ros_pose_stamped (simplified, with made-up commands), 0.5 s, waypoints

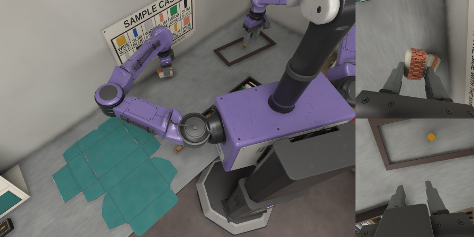R 560 -180 152, 0 0 -100, 25 -97 0, 44. L 522 274 126, 14 5 -99, 99 4 14, 44. Base. Camera -203 307 846, 51 -3 -86, -23 -97 -10
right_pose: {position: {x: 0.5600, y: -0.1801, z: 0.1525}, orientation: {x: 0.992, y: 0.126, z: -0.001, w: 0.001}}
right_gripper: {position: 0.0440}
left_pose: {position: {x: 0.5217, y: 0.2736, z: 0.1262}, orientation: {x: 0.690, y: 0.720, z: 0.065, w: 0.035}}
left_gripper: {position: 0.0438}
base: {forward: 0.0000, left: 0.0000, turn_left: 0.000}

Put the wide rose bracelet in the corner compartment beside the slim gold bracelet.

right_pose: {position: {x: 0.5600, y: -0.1802, z: 0.1525}, orientation: {x: 0.992, y: 0.125, z: 0.000, w: 0.001}}
left_pose: {position: {x: 0.4173, y: 0.0853, z: 0.1257}, orientation: {x: 0.845, y: 0.530, z: 0.050, w: 0.047}}
left_gripper: {position: 0.0303}
